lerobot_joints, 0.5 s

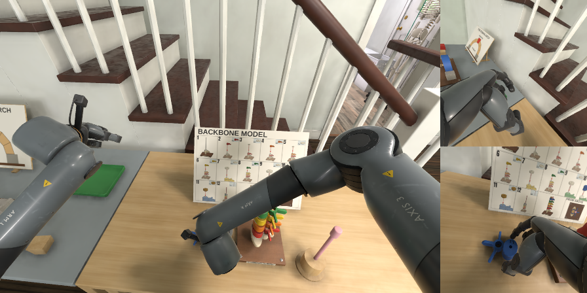R joints 89 24 -110 105 -143 65 -26, 435 55 780, 7 36 -93, 92 -38 -8, 36, tips 17 11 124, 27 81 125, 6 44 75, -13 40 67. L joints 5 53 1 130 22 -80 115, 583 353 1084, 66 -39 -64, -42 -90 11, 26, tips 17 -17 108, 27 -76 110, 6 -44 75, -13 -41 66. Torso joints 655. Base. Head 3 39. Camera 135 4 1421, 77 4 -63, 5 -100 0
{"right_j1.pos": 88.7, "right_j2.pos": 23.8, "right_j3.pos": -110.4, "right_j4.pos": 104.6, "right_j5.pos": -142.6, "right_j6.pos": 65.1, "right_j7.pos": -26.2, "right_grip.pos": 37, "right_thumb_x.pos": 17.1, "right_thumb_y.pos": 10.6, "right_thumb_z.pos": 123.6, "right_index_x.pos": 26.7, "right_index_y.pos": 81.3, "right_index_z.pos": 125.1, "right_middle_x.pos": 5.6, "right_middle_y.pos": 43.9, "right_middle_z.pos": 74.6, "right_ring_x.pos": -13.1, "right_ring_y.pos": 40.3, "right_ring_z.pos": 66.5, "left_j1.pos": 5.2, "left_j2.pos": 52.7, "left_j3.pos": 0.6, "left_j4.pos": 129.9, "left_j5.pos": 22.0, "left_j6.pos": -79.8, "left_j7.pos": 114.7, "left_grip.pos": 27, "left_thumb_x.pos": 17.3, "left_thumb_y.pos": -17.2, "left_thumb_z.pos": 108.0, "left_index_x.pos": 26.6, "left_index_y.pos": -75.5, "left_index_z.pos": 109.6, "left_middle_x.pos": 5.6, "left_middle_y.pos": -44.1, "left_middle_z.pos": 74.5, "left_ring_x.pos": -13.1, "left_ring_y.pos": -40.5, "left_ring_z.pos": 66.2, "t1.pos": 655.1, "forward.pos": 0.0, "left.pos": 0.0, "turn_left.pos": 0.0, "pan.pos": 2.9, "tilt.pos": 39.2}

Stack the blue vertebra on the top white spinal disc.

{"right_j1.pos": 88.6, "right_j2.pos": 23.7, "right_j3.pos": -110.6, "right_j4.pos": 104.3, "right_j5.pos": -142.8, "right_j6.pos": 64.7, "right_j7.pos": -26.3, "right_grip.pos": 29, "right_thumb_x.pos": 17.1, "right_thumb_y.pos": 14.8, "right_thumb_z.pos": 123.6, "right_index_x.pos": 26.5, "right_index_y.pos": 74.6, "right_index_z.pos": 125.1, "right_middle_x.pos": 5.6, "right_middle_y.pos": 43.9, "right_middle_z.pos": 74.7, "right_ring_x.pos": -13.1, "right_ring_y.pos": 40.3, "right_ring_z.pos": 66.6, "left_j1.pos": 5.2, "left_j2.pos": 52.7, "left_j3.pos": 0.6, "left_j4.pos": 129.9, "left_j5.pos": 22.0, "left_j6.pos": -79.7, "left_j7.pos": 114.6, "left_grip.pos": 28, "left_thumb_x.pos": 17.4, "left_thumb_y.pos": -17.2, "left_thumb_z.pos": 108.0, "left_index_x.pos": 26.9, "left_index_y.pos": -75.5, "left_index_z.pos": 109.5, "left_middle_x.pos": 5.6, "left_middle_y.pos": -44.1, "left_middle_z.pos": 74.6, "left_ring_x.pos": -13.3, "left_ring_y.pos": -40.5, "left_ring_z.pos": 65.9, "t1.pos": 655.1, "forward.pos": 0.0, "left.pos": 0.0, "turn_left.pos": 0.0, "pan.pos": 2.9, "tilt.pos": 39.2}
